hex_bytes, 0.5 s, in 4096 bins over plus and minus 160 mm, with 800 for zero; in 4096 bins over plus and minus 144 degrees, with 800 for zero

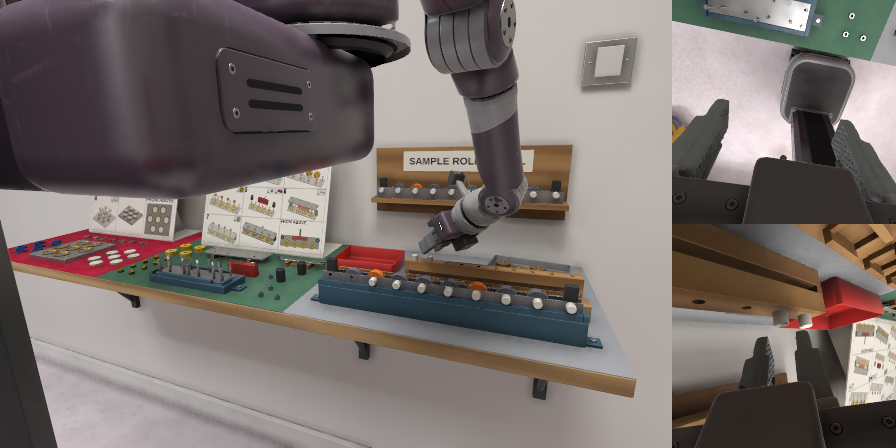R 195 243 775, -34 61 71, -90 0 -43, 22. L -305 15 715, 0 100 0, 91 0 -41, 94. Base. Camera 326, -1 24 97, 100 4 0

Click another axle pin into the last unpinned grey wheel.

87581185E800800800C31800800800800800800000800800800
